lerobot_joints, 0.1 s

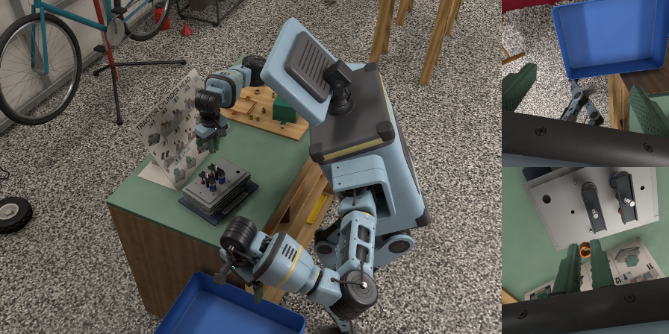R joints 118 21 -80 89 93 -102 -68, 515 -73 207, 0 0 -100, 68 73 0, 13. L joints 96 87 -46 107 96 -115 65, 374 511 257, 0 0 -100, 70 -72 0, 110. Torso joints 426. Base. Camera 277 1221 1399, 6 -71 -70, -100 -5 -4
{"right_j1.pos": 117.7, "right_j2.pos": 20.8, "right_j3.pos": -79.6, "right_j4.pos": 89.0, "right_j5.pos": 92.9, "right_j6.pos": -101.6, "right_j7.pos": -68.0, "right_grip.pos": 12, "left_j1.pos": 95.6, "left_j2.pos": 86.6, "left_j3.pos": -45.8, "left_j4.pos": 106.6, "left_j5.pos": 96.5, "left_j6.pos": -114.5, "left_j7.pos": 65.2, "left_grip.pos": 100, "t1.pos": 425.7, "forward.pos": 0.0, "left.pos": 0.0, "turn_left.pos": 0.0}

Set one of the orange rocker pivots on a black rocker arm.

{"right_j1.pos": 118.1, "right_j2.pos": 12.5, "right_j3.pos": -80.7, "right_j4.pos": 79.7, "right_j5.pos": 91.6, "right_j6.pos": -100.6, "right_j7.pos": -73.0, "right_grip.pos": 6, "left_j1.pos": 95.8, "left_j2.pos": 86.6, "left_j3.pos": -45.6, "left_j4.pos": 106.6, "left_j5.pos": 96.6, "left_j6.pos": -114.7, "left_j7.pos": 65.2, "left_grip.pos": 100, "t1.pos": 424.4, "forward.pos": 0.0, "left.pos": 0.0, "turn_left.pos": 0.0}
